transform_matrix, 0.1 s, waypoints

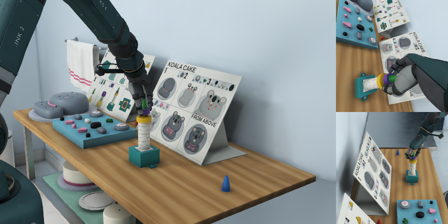R 608 233 971, 11 -13 -99, 82 57 1, 38, tips 14 20 124, 22 74 126, 4 73 125. Base. Camera -116 -687 1285, 64 72 -27, 75 -66 1
matrix: -0.560 0.822 0.106 0.608 0.812 0.570 -0.129 0.233 -0.166 0.013 -0.986 0.971; gripper: 0.038; thumb: 0.014 0.020 0.124; index: 0.022 0.074 0.126; middle: 0.004 0.073 0.125
base: 0.000 0.000 0.000

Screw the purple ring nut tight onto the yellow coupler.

matrix: -0.708 0.459 0.536 0.605 0.374 0.888 -0.267 0.233 -0.599 0.012 -0.801 0.969; gripper: 0.036; thumb: 0.015 0.023 0.124; index: 0.021 0.071 0.126; middle: 0.004 0.071 0.126
